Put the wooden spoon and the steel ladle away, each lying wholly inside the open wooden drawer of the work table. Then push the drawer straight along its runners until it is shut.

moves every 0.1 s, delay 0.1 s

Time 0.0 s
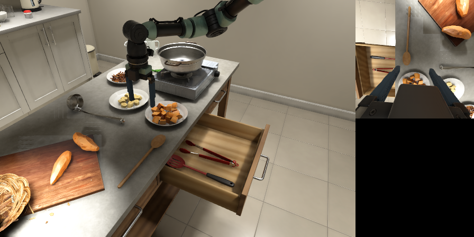C537 R468618432500600500412500547080e532558470

hold
R500505497
R501514492
R502525485
R503533479500500500460
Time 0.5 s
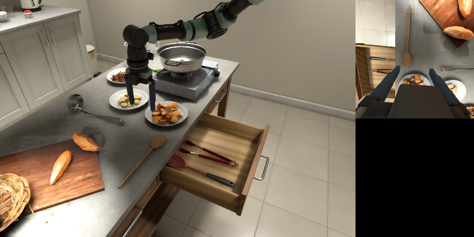C537 R468625428500600500412500547080e532561467

R503538477500500500460
R503540476500500500462
R502538476
R502536478
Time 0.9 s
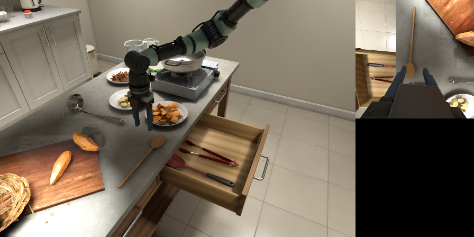C537 R469640419501600500412501547039e531565461

R502529483
R502519488
R501510493
hold
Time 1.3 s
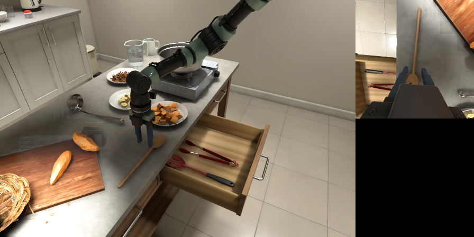C537 R470651412501600500412500547036e530568453

hold
R500502500
R500509500
R500517499
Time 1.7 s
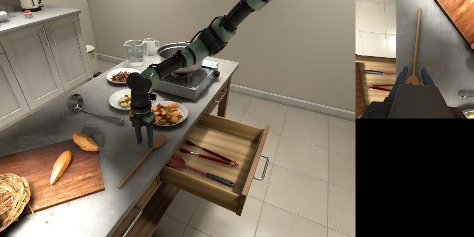C537 R470652412500600500412500547036e530568452

R500523500500501501500e497501493
R500524500e497501492
R500519500e498502492
R500514499
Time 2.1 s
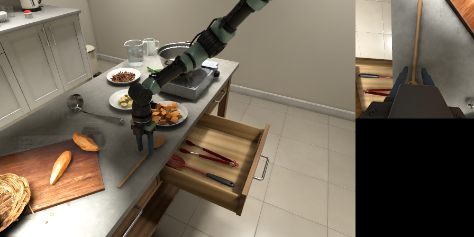C537 R470663412500600500412500548036e529569448

R500511500
R500509500
R500505500
hold
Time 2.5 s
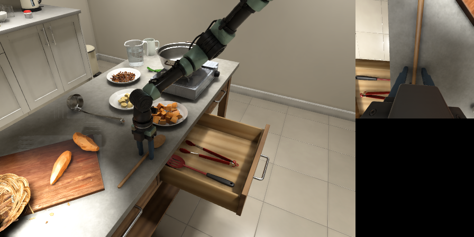C537 R470666412500600500412500548036e528570446

R500500500500500500464
hold
hold
hold
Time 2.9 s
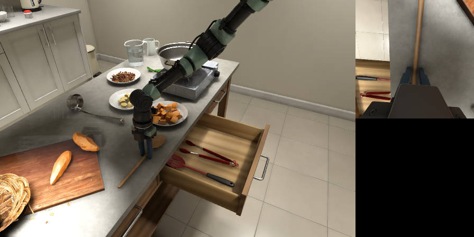C537 R470666412500600500412500548011e528570446

hold
hold
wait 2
Re502503498
Re507507494
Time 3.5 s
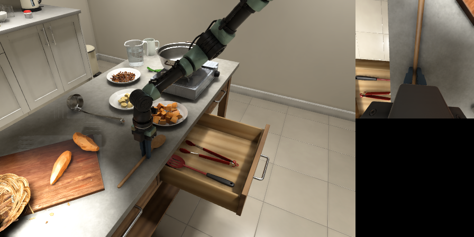C537 R470666412500600500412500548010e529570446

Re510510490
Re511510488
R499500500e510509488
Re509508487
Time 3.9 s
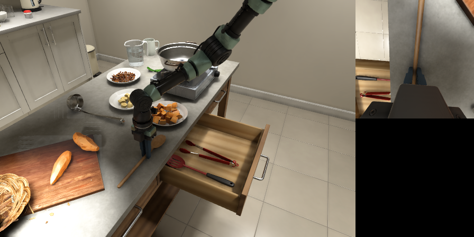C537 R470666412500600500412500548010e532573443

Re509508487
Re508507488
Re507505488
Re506504488
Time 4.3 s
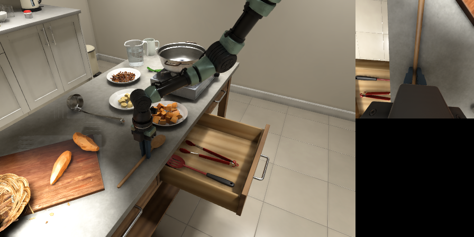C537 R470666412500600500412500548010e536577437

R502496501
R504487502500502500500
R513484505500506499500
R526487509500512498500
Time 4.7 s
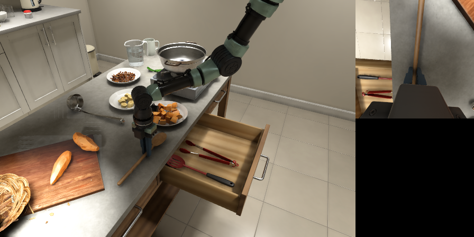C537 R472662413500600500414500551010e542580434

R535490512501516498500
R538491513501518498500
R539493512501518498500
R540495512501518497500
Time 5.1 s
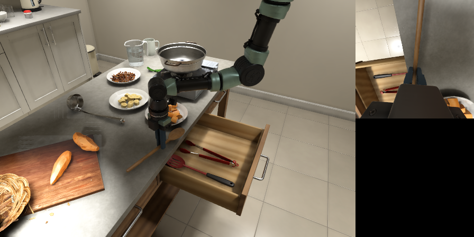C537 R489658418502600500430502572010e562584422

R540495512501518497500
R540495512501518497500
R540496512501517497500
R540497512501518497500
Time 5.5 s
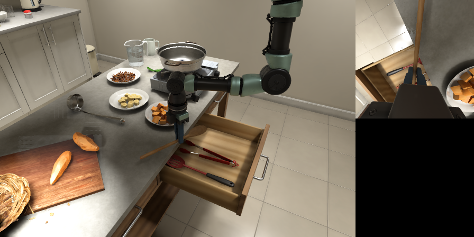C537 R506656423506600499453503588010e576582407

R540497512501518497500
R540497512501517498500
R540498513501517498500
R539499513501518497500e514488478
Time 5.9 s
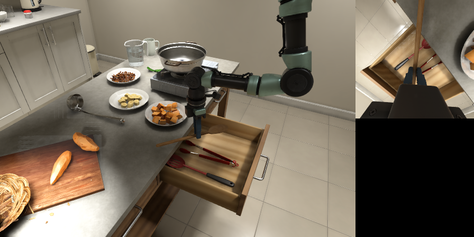C537 R522654428508600498475504597010e583578399

R539499513501518497500e510488479
R539499514501518498500e508488482
R538499516501518498500e505490485
R537500517500517497500e501493488
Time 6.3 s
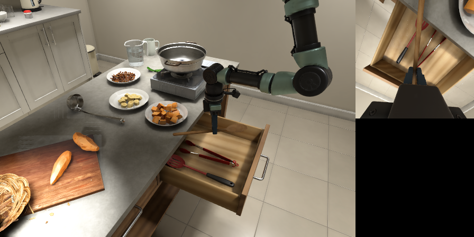C537 R542654435511599497506503600010e589572388

R536500519500517498500e498496492
R535500522501518498500e495499495
R531499525501517497500e491503501
R526499526501516497500e489507506
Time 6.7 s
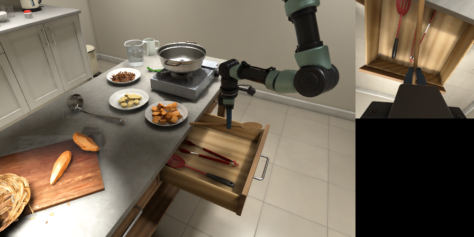C537 R557654444513599494533502594010e587571386

R519499523500513498500e490508508
R513499517500509499500
R507500510500505499500
R503500504501502499500
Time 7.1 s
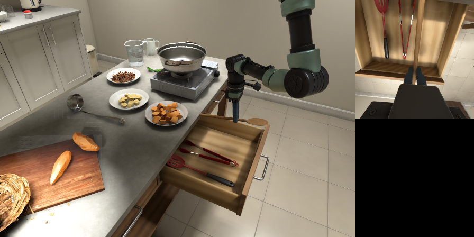C537 R563654452513599492547501589010e584574389

hold
R500500500
hold
R501505500
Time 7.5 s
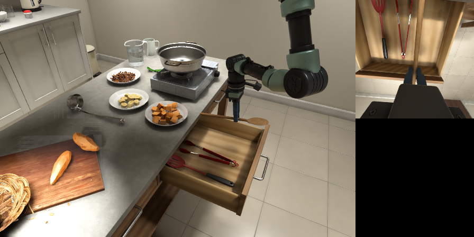C537 R564654452514599493547500588010e584574389

R504514498499500499500
R504525498499500498500
R499535501499500498500e492508512
R491539505499500498500
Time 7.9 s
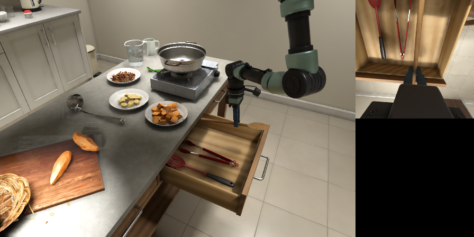C537 R564664452516598491547501588010e582576393

R485538508
R482537509501500502500
R482538509502500504500
R485539508503500506500
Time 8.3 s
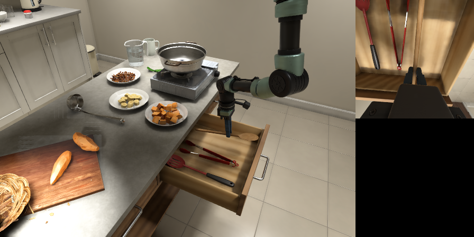C537 R557682456515598491547501588010e578581403

R488541506505500508500e490505514
R493539504505500509500
R498533501505500508500
R500526499503500506500
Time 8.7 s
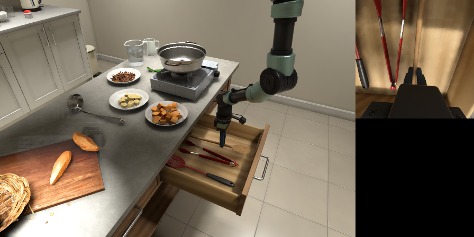C537 R554699458503600498547500588010e575583409

R501517500502500504500
R501510500501500502516
hold
hold
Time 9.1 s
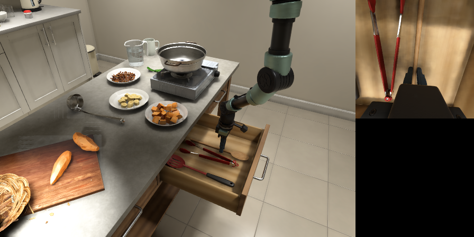C537 R554704458499600500547500588025e574583412

hold
hold
hold
R500488500
R498474500
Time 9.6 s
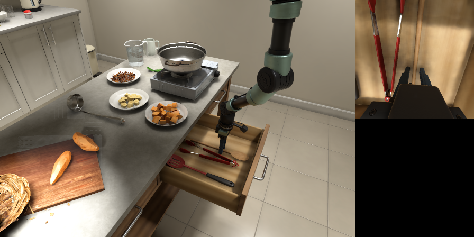C537 R554702457499600500547500588026e575583410

R492462501501500502500e509492473
R484455502502500504500e509491472
R476453503503500505500e508491477
R469455503503499506500e506493483
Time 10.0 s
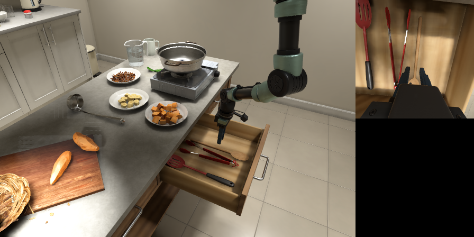C537 R548683458495600503547500588026e579579399

R465457504502499506500e503496489
R462458504502500506500e501498494
R460459504502500506500e499499498
R459461504502499506500e497501502
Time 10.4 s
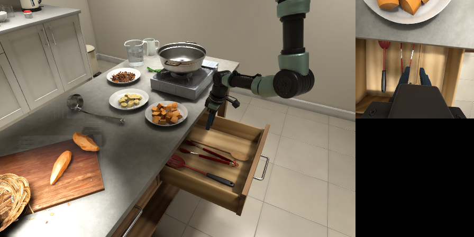C537 R532665460486599507546501589026e579578396

R458462505503499505500e496503505
R458463506503500505500e494504508
R458464506502500506500e492505512
R457464506502500506510e491507515
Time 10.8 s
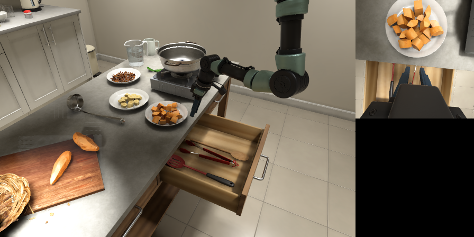C537 R513648463478597511546500589026e577580399

R457464505503499506500e490508518
R457465506503499506500e488507522
R456466506502500506500e485507526
R455466506502500506500
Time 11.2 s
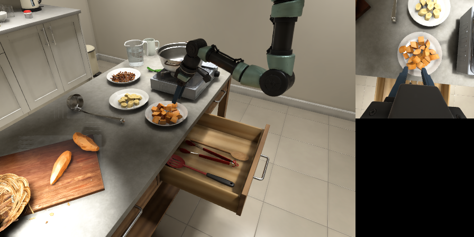C537 R496634465471594514545500589036e573582406

R456467506503499506500
R456467506503499506500
R455468507502500505500
R454468507502500505500
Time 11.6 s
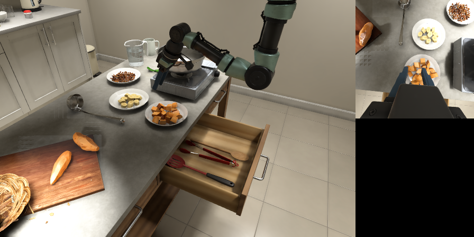C537 R476619468463591518544500590036e565585421

R454468507503499506500
R455469507503499506500
R454469506502499506500e471487535
R454469506502499507500e470483533
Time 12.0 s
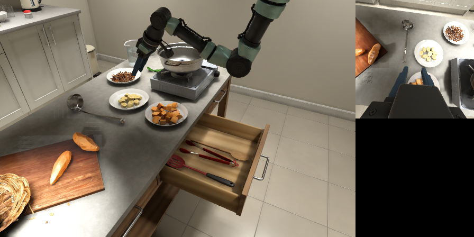C537 R453603471455586522544500590036e549580443

R454470508503500506500
R453470507503499506500
R453469507502499506500
R454469507502500506500
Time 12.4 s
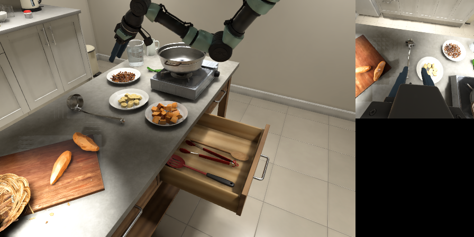C537 R433590475448581525543500590036e534570453

R454470507503500506500
R453470507503499507500e470471510
R455471507503499506500e472470508
R460473506503499505500
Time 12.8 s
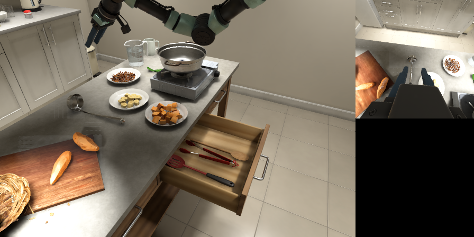C537 R412577478441576528543500590036e520557458

R470480504502499504500
R480487503501500503500
R490494503
hold
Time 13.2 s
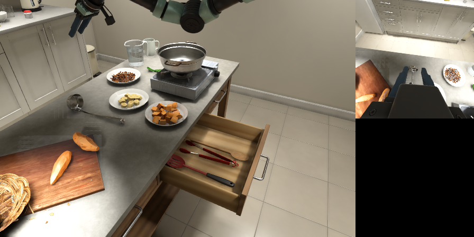C537 R402570479438573529543500591036e513550457

R501500501500500501500
hold
R500500500
hold
R500502500
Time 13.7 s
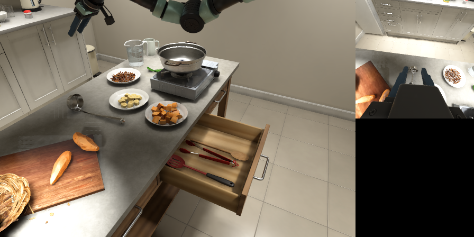C537 R402570479437572529543500590036e513550457

R500506500e500505501
R500510500e500510501
R500513500e500514501
R500516500e500517500
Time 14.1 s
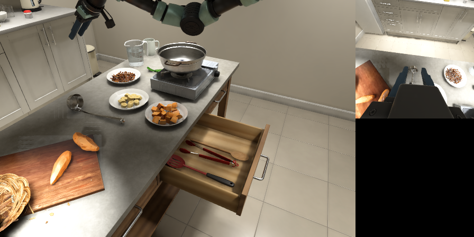C537 R402574479437572529543500591036e513554458

R500520500e500520500
R500523500e500522500
R500527500e501523499
R500524500e501521499
